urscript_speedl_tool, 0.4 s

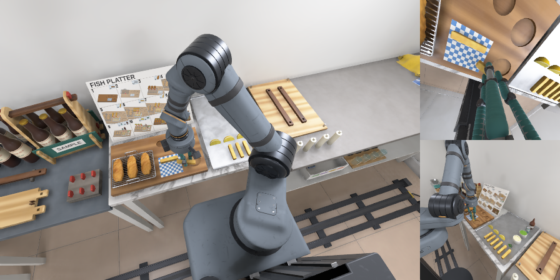R -106 739 380, 1 100 0, 7 0 100, 25. Base. Camera 802, 0 84 55, 100 0 0

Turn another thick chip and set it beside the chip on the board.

speedl(in_tool([0.147, -0.053, 0.000, 0.01, 0.00, -0.79]), a=5)
rq_move(214)
set_base([0.000, 0.000, 0.000])
